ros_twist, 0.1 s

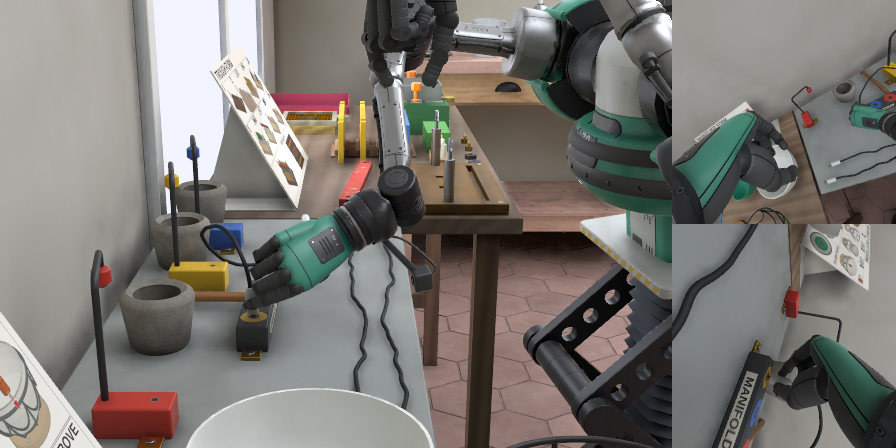R 563 67 911, 71 -42 -57, 51 86 1, 0, tips 15 37 124, 16 59 125, 7 45 63, -10 43 56, -22 42 51. L 417 271 1219, 0 0 -100, -100 0 0, 15, tips 15 -26 125, 15 -68 125, 6 -44 75, -10 -40 66, -21 -39 59. Base. Camera 581 1119 1343, -10 -95 -30, -99 11 -1

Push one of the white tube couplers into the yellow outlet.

right_twist: {linear: {x: -0.002, y: -0.010, z: -0.039}, angular: {x: 0.00, y: 0.00, z: 0.00}}
right_gripper: {position: 0.000}
right_thumb: {thumb_x: 0.000, thumb_y: 0.000, thumb_z: 0.000}
right_index: {index_x: 0.000, index_y: 0.000, index_z: 0.000}
right_middle: {middle_x: 0.000, middle_y: 0.000, middle_z: 0.000}
right_ring: {ring_x: 0.000, ring_y: 0.000, ring_z: 0.000}
right_little: {little_x: 0.000, little_y: 0.000, little_z: 0.000}
left_twist: {linear: {x: 0.000, y: 0.000, z: 0.000}, angular: {x: 0.00, y: 0.00, z: 0.00}}
left_gripper: {position: 0.014}
left_thumb: {thumb_x: 0.000, thumb_y: 0.000, thumb_z: 0.000}
left_index: {index_x: 0.000, index_y: 0.000, index_z: 0.000}
left_middle: {middle_x: 0.000, middle_y: 0.000, middle_z: 0.000}
left_ring: {ring_x: 0.000, ring_y: 0.000, ring_z: 0.000}
left_little: {little_x: 0.000, little_y: 0.000, little_z: 0.000}
cmd_vel: {linear: {x: 0.000, y: 0.000}, angular: {z: 0.00}}
